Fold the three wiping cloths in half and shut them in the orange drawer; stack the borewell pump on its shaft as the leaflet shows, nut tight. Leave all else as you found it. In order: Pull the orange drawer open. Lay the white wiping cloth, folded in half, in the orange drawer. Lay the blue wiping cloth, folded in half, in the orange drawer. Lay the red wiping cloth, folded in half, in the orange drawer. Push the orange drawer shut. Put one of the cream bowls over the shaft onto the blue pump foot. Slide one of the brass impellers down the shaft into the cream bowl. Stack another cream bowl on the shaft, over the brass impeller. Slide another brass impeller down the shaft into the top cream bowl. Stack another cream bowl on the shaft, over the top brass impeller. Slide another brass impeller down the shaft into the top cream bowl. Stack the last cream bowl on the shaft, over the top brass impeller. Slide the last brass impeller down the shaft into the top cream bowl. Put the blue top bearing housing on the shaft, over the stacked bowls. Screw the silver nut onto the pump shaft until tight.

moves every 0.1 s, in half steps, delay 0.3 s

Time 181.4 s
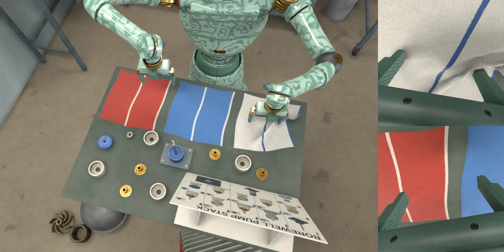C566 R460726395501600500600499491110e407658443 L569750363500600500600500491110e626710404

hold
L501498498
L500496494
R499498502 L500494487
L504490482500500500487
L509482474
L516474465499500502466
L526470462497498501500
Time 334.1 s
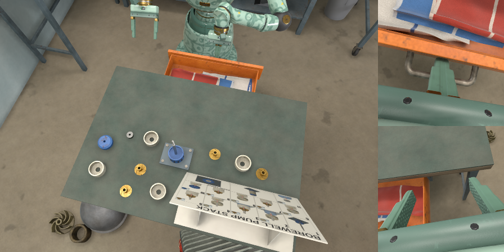C566 R441723452490571430401500515086e388685531 L524767455489588453403500523000e600737487

L488498445489500502500
L487498447490500503500
L488498449493500502500
L487498447493500502500
L487498447492500504500
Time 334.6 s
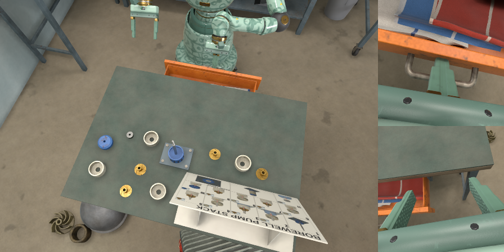C566 R441723451490571430401500515086e388685531 L520767440487582445403500523000e598735485

L488498449492500504500
L489498454493500502500
L491498459494500500500
L492498468496500501500
L494498475
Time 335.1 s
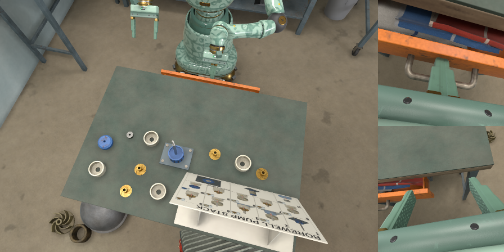C566 R441723451490571430401500515086e388685531 L517767425485578440403500523000e594733481

L496498482
L498498487
L498498487
L498498487
L498498487
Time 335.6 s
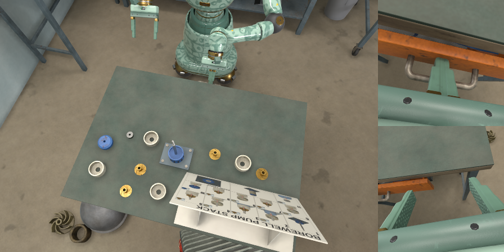C566 R441723451490571430401500515086e388685531 L515767417485577438403500523000e590732479

L498498489
L498498489
L497498490
L498498493
L499498496
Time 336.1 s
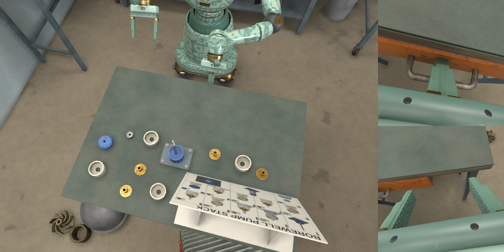C566 R441723451490571430401500515086e388685531 L514767414485577438403500523000e588731478

hold
hold
L501496503
L505494510
L509490522
L511486534499500502510
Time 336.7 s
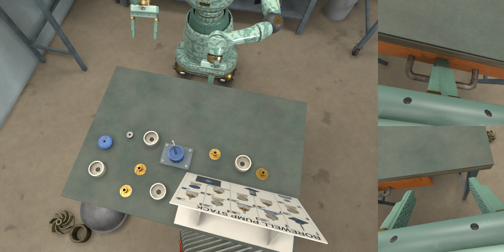C566 R441723452490571430401500515086e388685531 L514767413485577438403500523000e587730478

R499498502499498502500 L515478541499500502506
R499500502499496502500 L521472543498500499506e528508512
R501500503498494499500 L525460543
R501500504498490499500 L530450542497500501519
R500500506498486499500 L535438538496500501500
